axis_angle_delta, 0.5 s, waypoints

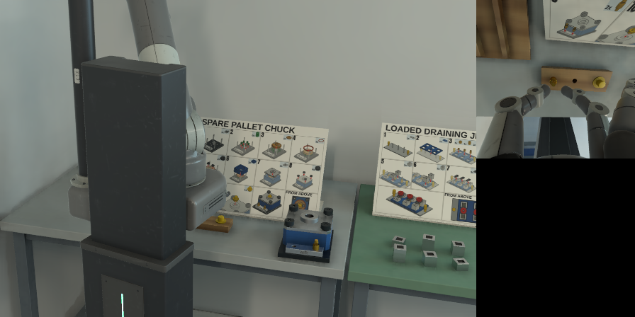R 339 144 830, 1 -6 -100, 24 -97 6, 20, tips 0 -22 175, 30 125 157, 0 21 178, -30 125 157. Base. Camera -1125 -732 1575, 85 41 -34, 44 -90 3

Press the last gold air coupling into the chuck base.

position: -0.1 0.1 -2.8; rotation: 0.71 0.40 0.58 0.9; gripper: 2.3; thumb: 0.0 -0.2 0.1; index: 0.0 0.0 0.0; middle: 0.0 0.1 0.0; ring: 0.0 0.0 0.0
base: 0.0 0.0 0.0
